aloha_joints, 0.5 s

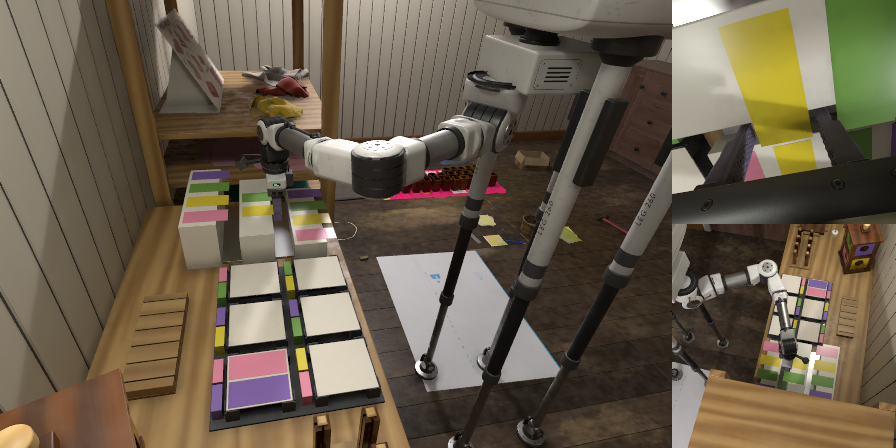R joints -36 90 97 104 -88 -83 -68, 718 -134 89, 0 -1 -100, 1 -100 1, 62. Torso joints 658. Base. Camera 753 798 659, -18 -82 -55, -98 19 4
[-0.636, 1.570, 1.689, 1.823, -1.538, -1.449, -1.195, 0.56, 0.658, 0.000, 0.000, 0.000]

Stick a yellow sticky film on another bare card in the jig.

[-0.637, 1.563, 1.687, 1.823, -1.532, -1.452, -1.195, 0.42, 0.661, 0.000, 0.000, 0.000]
